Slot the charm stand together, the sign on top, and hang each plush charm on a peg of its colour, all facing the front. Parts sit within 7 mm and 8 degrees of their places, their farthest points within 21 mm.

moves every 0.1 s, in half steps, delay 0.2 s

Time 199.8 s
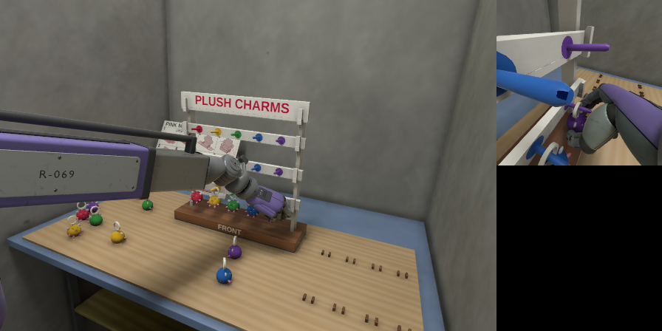C518 R522604452517583552595500468036t515522622i524573623m506573623r492530570l482531563e471558413

Rm500501500r500500502
Rl500501502
Rr500501501l500501502
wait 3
Rt500498500i500501500m500501500
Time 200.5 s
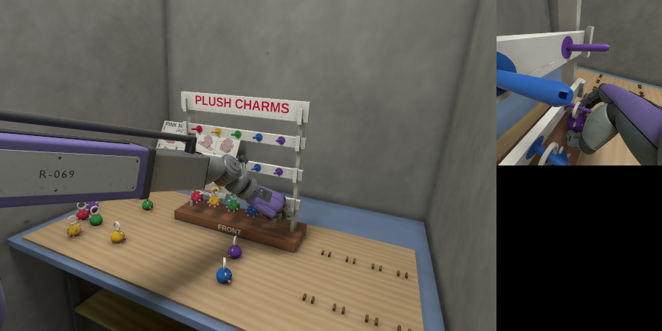C518 R522604452517583552595500468040t515520622i524575623m506575623r492532578l482532570e471558413

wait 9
Rt500498500i500502500m500502500
hold
Rt500499500
hold
hold
hold
hold
R492498487t500499500i500501500m500501500
R482498472
R467496455501500498500
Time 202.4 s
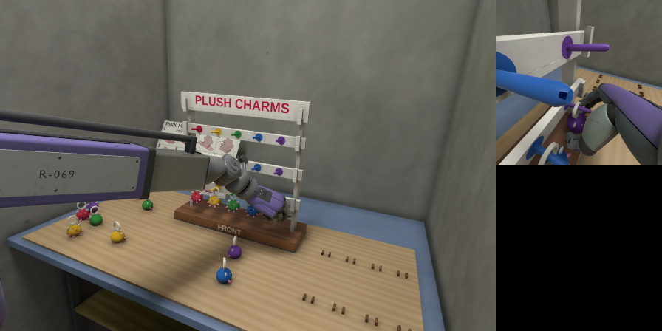C518 R522604452517583552595500468045t515518622i524577623m506577623r492532578l482532570e471558413

R450494449501498496500
R423490466501496490500
R399488492501494485500
R392488511501494485500
